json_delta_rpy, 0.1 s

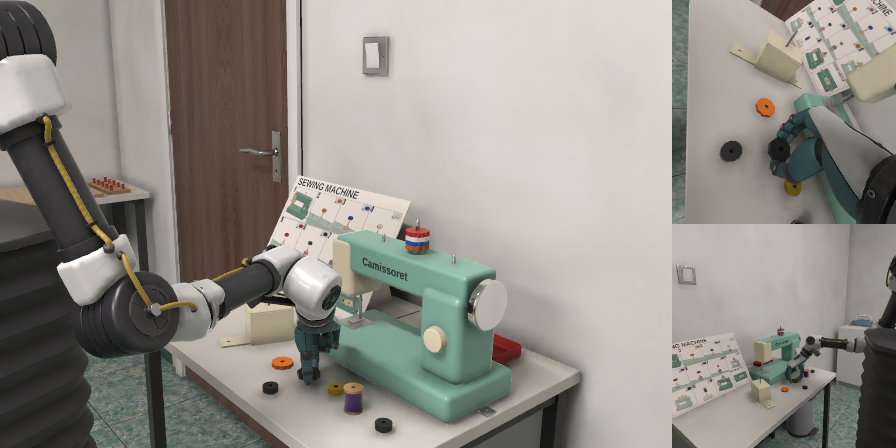R 453 -306 27, 0 1 -100, 87 49 1, 35, tips 15 21 124, 24 71 126, 6 70 125, -10 43 56, -22 41 51. Base. Camera -429 -879 559, 84 49 -24, 51 -86 1

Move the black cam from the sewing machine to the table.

{"arm": {"position": {"x": 0.2, "y": 0.3, "z": -3.0}, "grip": 0.20}}
